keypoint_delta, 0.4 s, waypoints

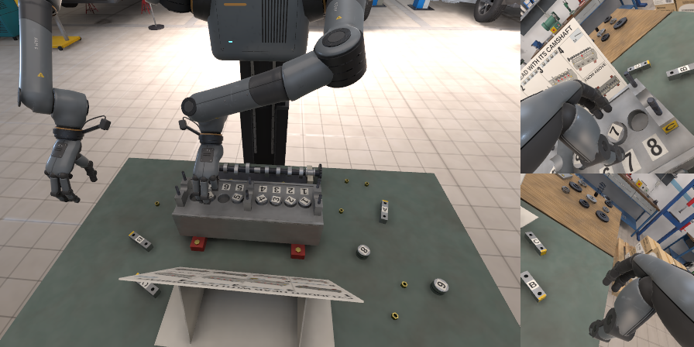R -500 519 492, 1 100 -1, -26 0 -97, 61, tips 16 8 124, 27 85 125, 6 85 125, -13 40 66. L -161 553 511, 1 100 0, 10 0 99, 57, tips 16 -10 124, 27 -84 125, 6 -84 125, -13 -41 61. Base. Camera 704, -1 69 72, 100 2 0

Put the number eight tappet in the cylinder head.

R500500500502499505500499496t500500500i500500500m500500500r500500499 L561438484500499505499499496t500501500i500499500m500499500r500501505 B500500500
